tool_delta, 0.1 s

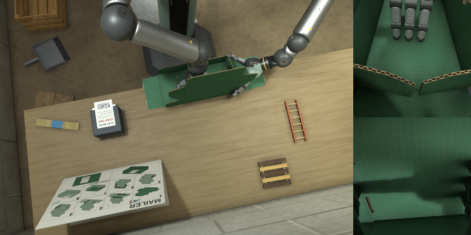R 83 1133 375, 1 100 -1, 98 -1 20, 126, tips 0 -78 144, 23 75 146, 0 75 147, -23 74 146. L 240 1115 413, -85 50 -15, -18 0 98, 126, tips 0 93 132, 23 -95 134, 0 -82 141, -23 -80 142. Base. Camera 2009, 0 98 20, 100 0 0

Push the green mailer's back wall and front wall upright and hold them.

R503498512501501502500t500503501i500498501m500500500r500499501 L496500503500500500500t500485508i500506504m500506503r500514506 B500500500
